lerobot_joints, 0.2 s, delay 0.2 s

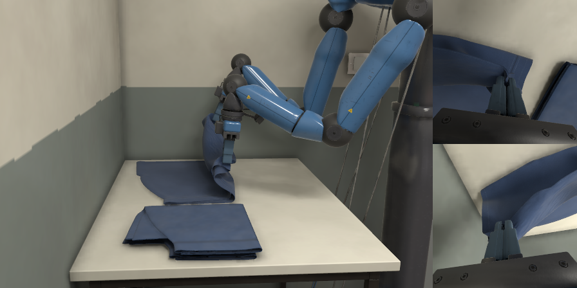R joints 28 7 128 8 -112 -15, 462 -381 192, 40 -5 -91, 13 99 0, 4. L joints -33 22 94 -3 -111 25, 498 -46 121, 10 -1 -99, 13 99 0, 6. Torso joints 692. Base. Camera 795 1225 466, -20 -95 -22, -98 20 1
{"right_j1.pos": 27.5, "right_j2.pos": 6.5, "right_j3.pos": 128.1, "right_j4.pos": 8.5, "right_j5.pos": -111.7, "right_j6.pos": -15.4, "right_grip.pos": 4, "left_j1.pos": -33.2, "left_j2.pos": 22.3, "left_j3.pos": 94.2, "left_j4.pos": -2.7, "left_j5.pos": -111.3, "left_j6.pos": 24.8, "left_grip.pos": 7, "t1.pos": 691.8, "forward.pos": 0.0, "left.pos": 0.0, "turn_left.pos": 0.0}

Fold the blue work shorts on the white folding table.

{"right_j1.pos": 24.5, "right_j2.pos": 12.5, "right_j3.pos": 115.7, "right_j4.pos": 5.2, "right_j5.pos": -111.0, "right_j6.pos": -14.3, "right_grip.pos": 2, "left_j1.pos": -31.6, "left_j2.pos": 26.4, "left_j3.pos": 85.1, "left_j4.pos": -1.1, "left_j5.pos": -109.5, "left_j6.pos": 23.9, "left_grip.pos": 5, "t1.pos": 691.8, "forward.pos": -0.1, "left.pos": 0.0, "turn_left.pos": 0.0}
